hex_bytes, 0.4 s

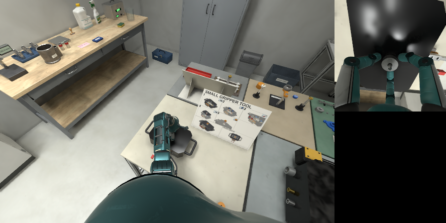R 24 810 449, 0 100 1, -76 0 -65, 45, tips 0 -33 151, 26 15 151, -26 15 151. Base. Head -12 52. Camera 913, 0 79 62, 100 0 0

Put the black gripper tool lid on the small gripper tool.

800800800800800800DF18007ED81981C80F81F7D7816826800800800800800
